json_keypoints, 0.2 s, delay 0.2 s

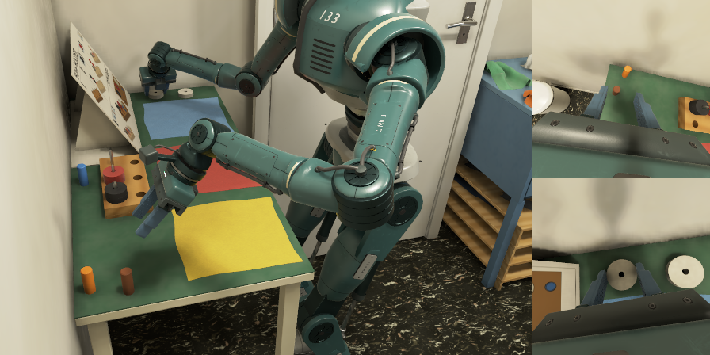R 400 -665 805, 6 -57 -82, -100 -9 -1, 50. L 535 222 953, 64 -2 -77, -1 -100 1, 47. Base. Camera 572 1035 1583, -27 -79 -55, -95 30 4
{"right": {"points": [393.1, -597.0, 903.6, 435.1, -661.9, 805.3, 365.2, -668.3, 804.8]}, "left": {"points": [457.9, 223.5, 1044.9, 534.3, 188.3, 953.1, 534.9, 254.9, 952.2]}, "base": [0.0, 0.0, 0.000]}

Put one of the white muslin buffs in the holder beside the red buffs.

{"right": {"points": [394.0, -586.4, 942.5, 434.2, -651.5, 844.2, 367.9, -657.6, 843.7]}, "left": {"points": [457.8, 223.6, 1044.9, 534.3, 188.4, 953.1, 534.9, 255.0, 952.3]}, "base": [-0.1, 0.0, 0.000]}
